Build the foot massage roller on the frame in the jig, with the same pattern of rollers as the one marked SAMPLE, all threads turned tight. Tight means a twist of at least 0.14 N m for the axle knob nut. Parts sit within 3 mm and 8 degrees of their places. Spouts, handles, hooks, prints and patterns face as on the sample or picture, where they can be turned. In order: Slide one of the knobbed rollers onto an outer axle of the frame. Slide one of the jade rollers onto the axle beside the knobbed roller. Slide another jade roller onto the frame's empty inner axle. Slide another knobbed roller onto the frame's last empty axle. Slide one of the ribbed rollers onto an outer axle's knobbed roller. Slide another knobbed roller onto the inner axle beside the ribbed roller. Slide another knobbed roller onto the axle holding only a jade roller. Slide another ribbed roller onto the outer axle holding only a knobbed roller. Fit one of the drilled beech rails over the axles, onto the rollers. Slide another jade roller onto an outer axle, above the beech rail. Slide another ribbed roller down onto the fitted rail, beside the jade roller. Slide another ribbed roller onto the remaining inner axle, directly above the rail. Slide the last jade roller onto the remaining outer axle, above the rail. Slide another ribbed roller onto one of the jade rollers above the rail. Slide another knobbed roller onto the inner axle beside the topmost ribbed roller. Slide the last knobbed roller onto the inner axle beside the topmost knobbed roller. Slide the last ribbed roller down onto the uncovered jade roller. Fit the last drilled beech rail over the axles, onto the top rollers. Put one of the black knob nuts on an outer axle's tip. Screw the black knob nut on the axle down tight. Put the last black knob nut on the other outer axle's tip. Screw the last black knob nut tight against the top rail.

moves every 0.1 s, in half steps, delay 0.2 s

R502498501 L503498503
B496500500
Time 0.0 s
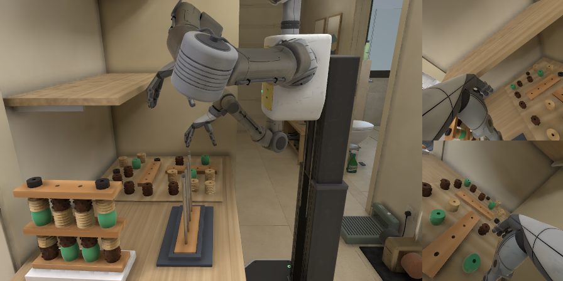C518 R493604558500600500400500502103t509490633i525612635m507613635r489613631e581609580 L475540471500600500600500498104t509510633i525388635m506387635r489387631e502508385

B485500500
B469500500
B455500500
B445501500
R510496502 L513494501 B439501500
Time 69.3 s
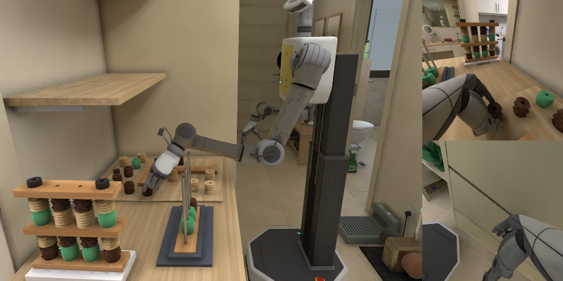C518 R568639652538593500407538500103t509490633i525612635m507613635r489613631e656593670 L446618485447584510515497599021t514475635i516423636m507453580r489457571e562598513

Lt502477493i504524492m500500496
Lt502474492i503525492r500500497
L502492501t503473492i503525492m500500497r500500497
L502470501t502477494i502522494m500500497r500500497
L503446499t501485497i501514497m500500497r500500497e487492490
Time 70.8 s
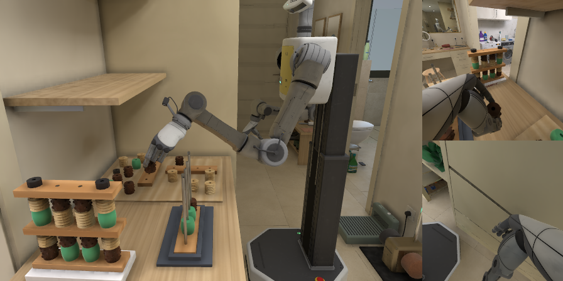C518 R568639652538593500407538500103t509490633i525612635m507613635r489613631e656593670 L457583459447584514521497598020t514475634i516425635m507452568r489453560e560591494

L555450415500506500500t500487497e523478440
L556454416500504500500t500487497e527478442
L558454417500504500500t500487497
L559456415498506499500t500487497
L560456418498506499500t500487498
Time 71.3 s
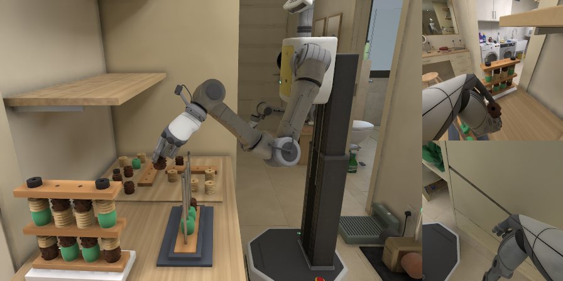C518 R568639652538593500407538500103t509490633i525612635m507613635r489613631e656593670 L470571437448584517526497596020t514475634i516425635m507452568r489453560e566585478

L561454416500506500500t500487498
L559458419500506500500t500487497
L554462421t501484496i502515496
L538484436497502501500t501482496i502517496
L521502455t501479495i502520495
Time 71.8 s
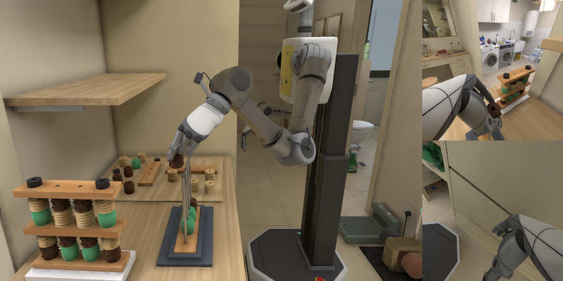C518 R568639652538593500407538500103t509490633i525612635m507613635r489613631e656593670 L484561415449584520531496595020t514475634i516425635m507452568r489453560e573577466

L508508477500500500500t501477494i503522494
Lt500485496i502515496
Lt500488497i502512497
Lt500488497
Lt500487497
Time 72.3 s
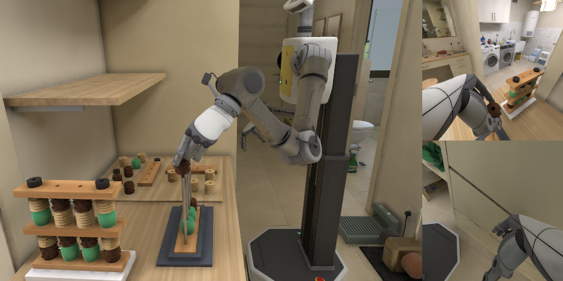C518 R567639652538593500407538500103t509490633i525612635m507613635r489613631e656593670 L487562409449584520532497595020t514475634i517425635m507452568r489453560e575576463

Lt500487497
Lt500487497
Lt500487497
Lt500487497
Lt500487497
L503496503t500487497
L502496505t500487497
Lt500487497
Lt500487497
Lt500487497
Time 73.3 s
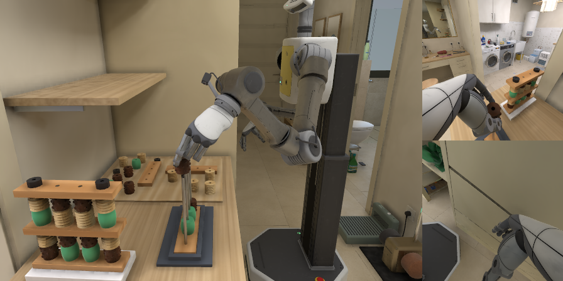C518 R568639652538593500407538500103t509490633i525612635m507613635r489613631e656593670 L487562409449584520532497595020t514475634i517425635m507452568r489453560e575576464

Lt500487497
Lt500487497
L502500501t500487497
L501504503t500487497
L501508503t500487497
L503508503t500487497
L504508502t500487497
Lt500487498
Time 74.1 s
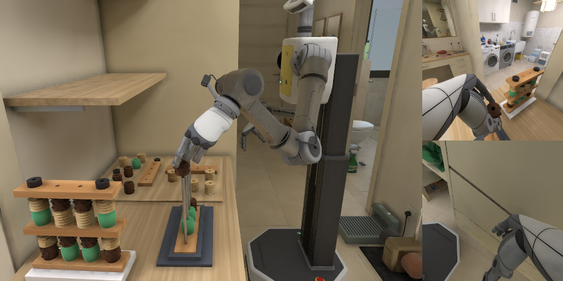C518 R568639652538593500407538500103t509490633i525612635m507613635r489613631e656593670 L487564409449584520532497595020t514475634i517425635m507452568r489453560e576577464

Lt499487498
Lt500487497
Lt500487497
L503504503t500487497
L501528503t499487497
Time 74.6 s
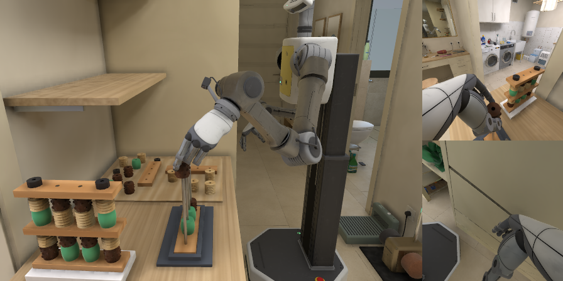C518 R568639652538593500407538500103t509490633i525612635m507613635r489613631e656593670 L487564409449584520532497595020t514475634i517425635m507452568r489453560e576577465

L502556501t499487497e521522516
L502580501t499487497
L504594502t499487497
L503602503t499487497
L503602503t499487497
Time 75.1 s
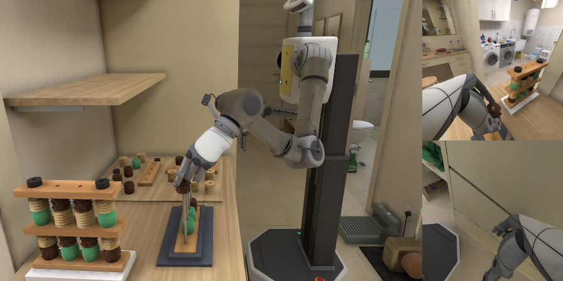C518 R568639652538593500407538500103t509490633i525612635m507613635r489613631e656593670 L487580409449584520532497595020t514475634i517425635m507452568r489453560e580583469

L501602503t499487497
L501596503t500484497i502515497
L503582503t500482496i502517496
L503564503t500479495i502520495
L502544501t500482496i502517496
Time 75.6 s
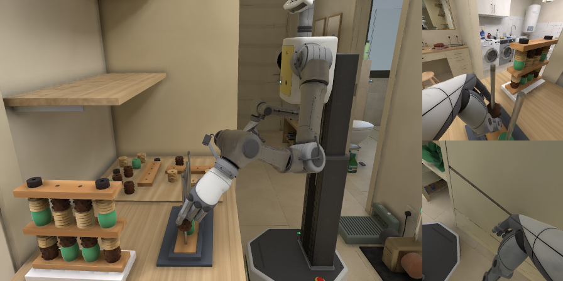C518 R568639652538593500407538500103t509490633i525612635m507613635r489613631e656593670 L487606409449584520532497595020t514474634i517425636m507452568r489453560e585591478

L502530501t499488497i501512497
Lt499488497
L503506503t499487497i501513497
Lt500484496i502517496
Lt500482495i502519495
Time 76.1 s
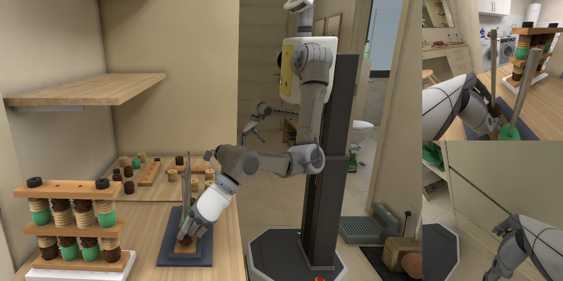C518 R568639652538593500407538500103t509490633i525612635m507613635r489613631e656593670 L487613409449584520532497595019t515474634i517425636m507452568r489453560e585592480

Lt500478494i502522493
Lt501478494i503523493
Lt500489498i502511498
L503498499t500501500i501500500
Li500499500
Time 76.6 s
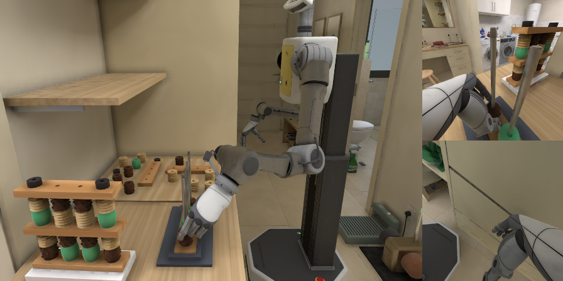C518 R568639652538593500407538500103t509490633i525612635m507613635r489613631e656593670 L487613409449584520532497595019t515474634i517425635m507452568r489453560e585592480

hold
hold
L506498501t500501500i499500500
L528494493t500502500i500498500
L553488491
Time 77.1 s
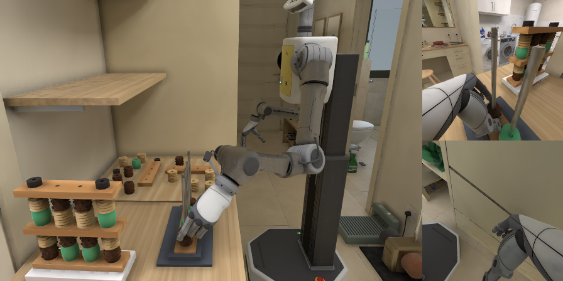C518 R568639652538593500407538500103t509490633i525612635m507613635r489613631e656593670 L487613409449584520532497595022t514476634i517423636m507452568r489453560e585592480

L566482519500494500500i500499500m500500501
L563480560500488500500m500501505r500502505
L544482595500486500500m500501506r500503507
L527484614500484500500m500500506r500503507
L518486618500484500500m500500506r500501505e514540590
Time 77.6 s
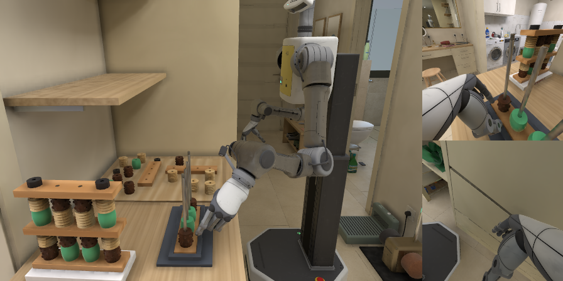C518 R568639652538593500407538500103t509490633i525612635m507613635r489613631e656593670 L500610418448584516525497597024t514477634i517421636m507453572r489455565e596599488

L516488618502482501500m500500506r500500504e509534590
L516488618502484501500e517526578
L518488618501484498500e536514552
L520488619501484498500e550506525
L520488619502484501500e551502508
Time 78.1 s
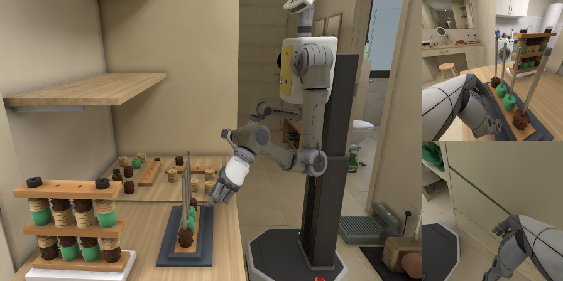C518 R567639652538593500407538500103t509490633i525612635m507613635r489613631e656593670 L505607447446584507510498599024t514477634i517421636m507453580r489456571e601606508

L517488620502484501500e542500500
L515488619502484501500e528496491
L514492617503484499500e513498501
L514500608503486499500e502500505
L506516578503490499500e500502509
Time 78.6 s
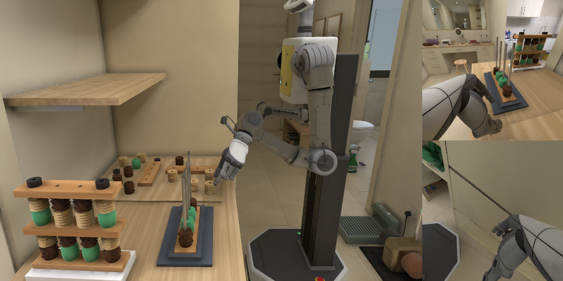C518 R568639652538593500407538500103t509490633i525612635m507613635r489613631e656593670 L509604476445584499494498600024t514477634i517421636m507453580r489456571e611606510

L497530540e504502511
L495524515502498501500e503502508
Le501500503
L502500501500500500500
hold
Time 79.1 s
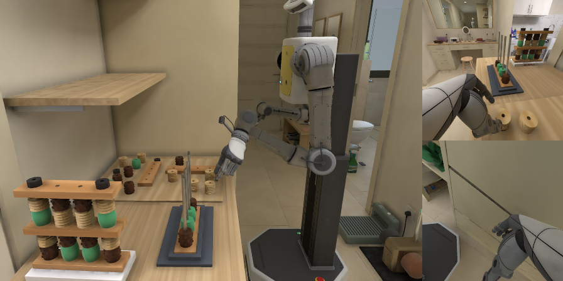C518 R568639652538593500407538500103t509490633i525612635m507613635r489613631e656593670 L509609487445584496489497599024t514477634i517421636m507453580r489456571e612607512

hold
hold
L500498500
L499500497
hold
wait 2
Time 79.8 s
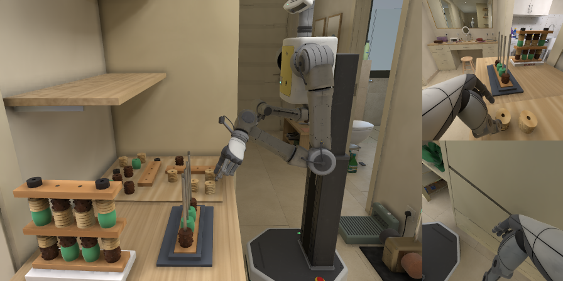C518 R568639652538593500407538500103t509490633i525612635m507613635r489613631e656593670 L509609486445584496489497599024t514477634i517421636m507453580r489456571e611607512

L494510499t499504500i499497500
L485524500
L480532500
L480532500t500501500
L482530501e494498489
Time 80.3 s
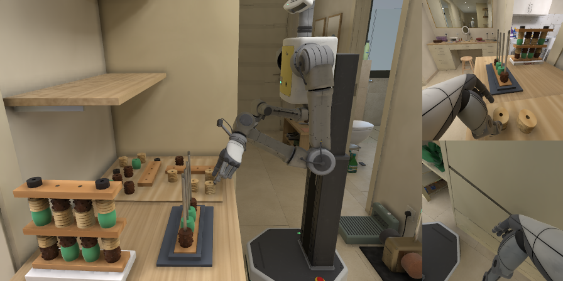C518 R568639652538593500407538500103t509490633i525612635m507613635r489613631e656593670 L506613486446584496489497599029t513481634i516418636m507453580r489456571e611607512

L487524500e496496480
L492514498e497496483
hold
hold
hold
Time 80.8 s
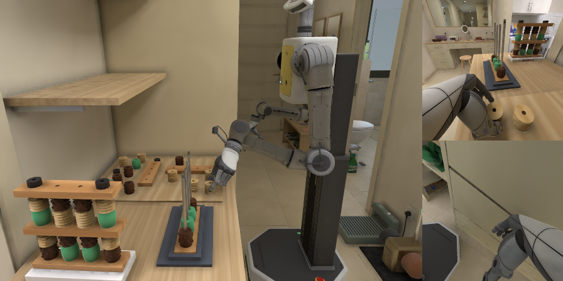C518 R568639652538593500407538500103t509490633i525612635m507613635r489613631e656593670 L503618486445584496489497599029t513481634i516418636m507453580r489456571e610606510

hold
L502498501t500498500i500503500
Lt501495500i500507499
Lt501492501i500510500
Lt502490500i501510500
Lt500497499i501504499
Lt501488497i502513496m500500498r500500498
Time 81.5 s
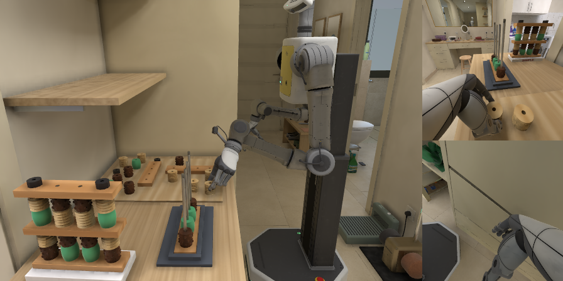C518 R568639652538593500407538500103t509490633i525612635m507613635r489613631e656593670 L503618486445584496489497599022t514477635i516424636m507453580r489456571e610606510

Lt502478494i503522493m500500496r500500497
Lt502475493i503523493r500500497
L502494501t502479494i503518494m500500497r500500497
L502470501t500489497i501509497m500500497r500500497
L502444501t497513505i497486506m499500505r500500504
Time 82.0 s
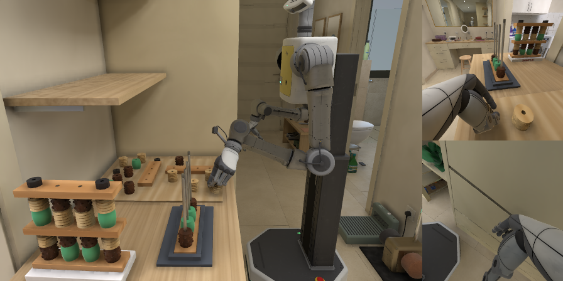C518 R568639652538593500407538500103t509490633i525612635m507613635r489613631e656593670 L503618486445584497489497599000t518457629i519445630m507453576r489456568e609606510

L500420496500502500500t498510504i498489505e463498485
L500410487i499494504e453494474
L496410472500506500500t500503501m500500501e451490462
L495432467500506500500t500501500i500502500e461490465
L498464479500504500500t501497500
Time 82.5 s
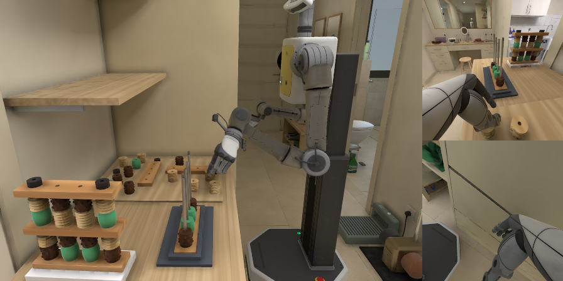C518 R568639653538593500407538500103t509490633i525612635m507613635r489613631e656593670 L503601485445584497490497599006t516466634i517435636m506453580r489456571e600605505

L501488494t500495499i500505498
Lt500501500i500499500
Lt500499500i500498500
Lt500496499i500503499m500500499
Lt501488497i502512496m500500496r500500497
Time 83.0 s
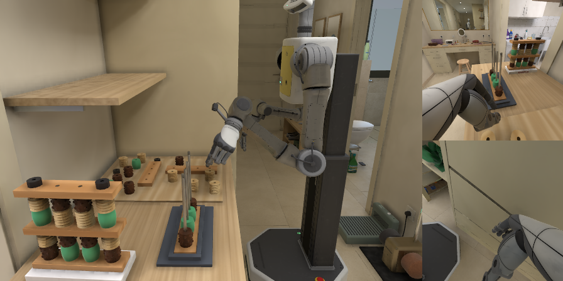C518 R568639652538593500407538500103t509490633i525612635m507613635r489613631e656593670 L502595481445584499493497600003t516465634i517438635m507453580r489456571e598605503

L502498501t502484495i503516494
Lt499505502i499493502m500501500r500501500
Lt499506502m500500502r500500503
L504498502t499506502m500500502
L516506509500494500500t499506501i499493501m500500502r500500501
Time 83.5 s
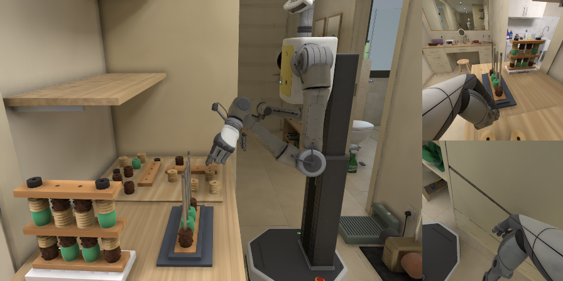C518 R568639652538593500407538500103t509490633i525612635m507613635r489613631e656593670 L502595481445584499493497600000t517460633i518441634m507453578r489457570e598605503

L535520520500486500500t499508500i499491500
L553536533500476500500t498510500i499489500
L565548541500470500500t498510500i499489500e553514562
L550552534500476500500t498511500i499489500e548508549
L523548517500486500500i500493500e533504528
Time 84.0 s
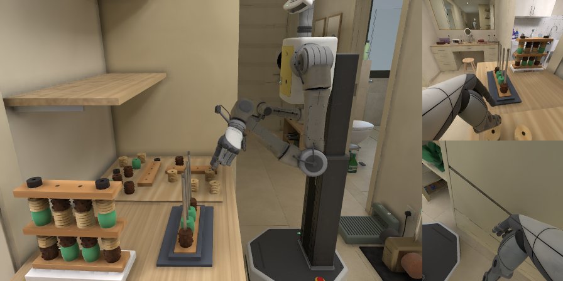C518 R568639652538593500407538500103t509490633i525612635m507613635r489613631e656593670 L510600485446584492481497598016t515472634i516427635m507453580r489457571e605607512

L505534504
L498516499
hold
hold
hold
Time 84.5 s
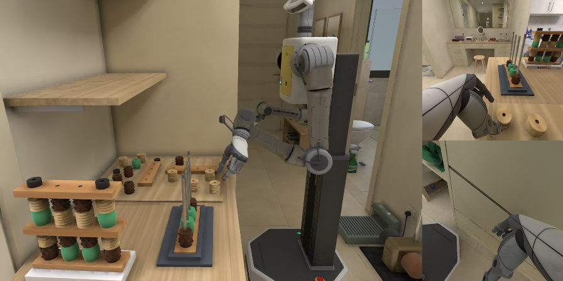C518 R568639652538593500407538500103t509490633i525612635m507613635r489613631e656593670 L514609489447584487473497596029t513481634i516418635m507453580r489457571e610608516

L495510497
L486524496
L480532495
L480532495
L482528496
L486524498e494500495
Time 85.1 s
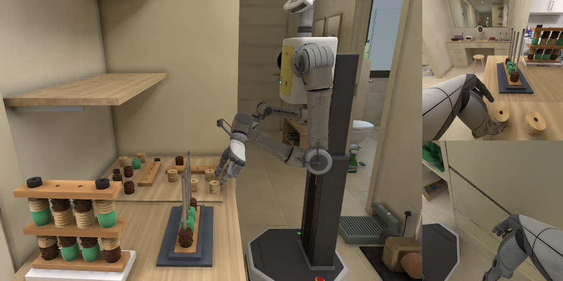C518 R568639652538593500407538500103t509490633i525612635m507613635r489613631e656593670 L511614488447584488473497596029t513481634i516418635m507453580r489457571e609608516

L492514498e494500493
Le497498497
hold
L502498501
Lt501496500i500502500
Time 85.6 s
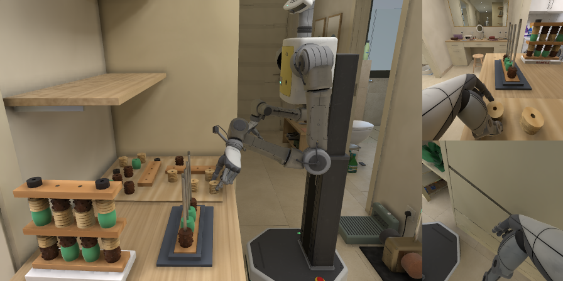C518 R568639652538593500407538500103t509490633i525612635m507613635r489613631e656593670 L508618487447584488472497596029t513481634i516418635m507453580r489457571e608608516

Lt501493500i500505500
Lt502490500i500508500
Lt502489500i500510500
Lt500498500i500503500
Lt500491497i501510497m500500498r500500499
